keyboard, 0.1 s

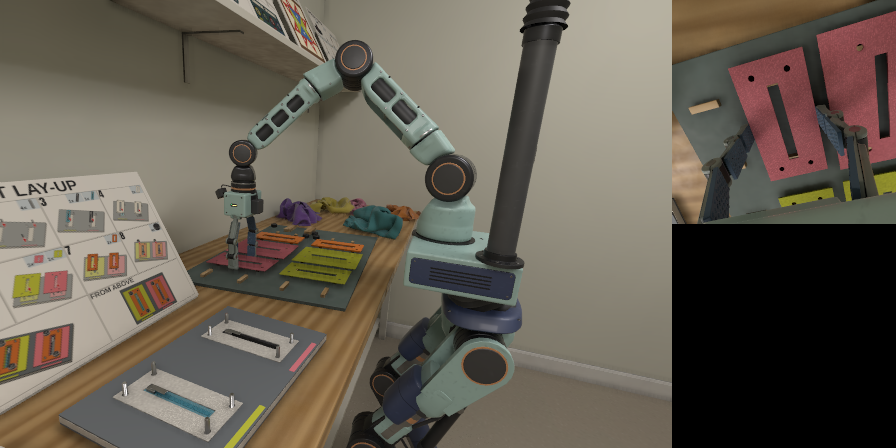R -236 327 874, -1 100 0, 24 1 97, 88. Base. Camera 359, 2 24 97, 100 -6 0

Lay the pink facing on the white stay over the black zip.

> r7 x4
